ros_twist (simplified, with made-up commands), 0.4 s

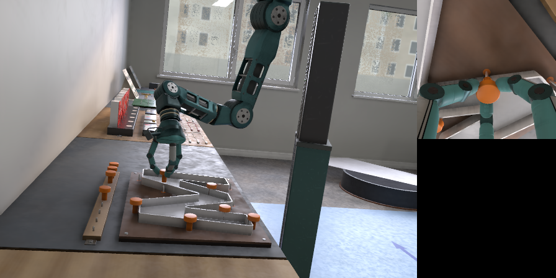R 316 262 81, 1 1 -100, 55 -83 0, 24, tips 0 -19 151, 19 11 151, -16 9 151. Base. Camera -10 1415 422, 17 -97 -19, -98 -19 11

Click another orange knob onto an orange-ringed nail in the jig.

twist: {linear: {x: -0.002, y: 0.000, z: -0.008}, angular: {x: 0.00, y: 0.00, z: 0.00}}
gripper: {position: 0.009}
thumb: {thumb_x: 0.000, thumb_y: -0.014, thumb_z: 0.011}
index: {index_x: 0.014, index_y: 0.009, index_z: 0.020}
middle: {middle_x: -0.014, middle_y: 0.008, middle_z: 0.021}
cmd_vel: {linear: {x: 0.000, y: 0.000}, angular: {z: 0.000}}
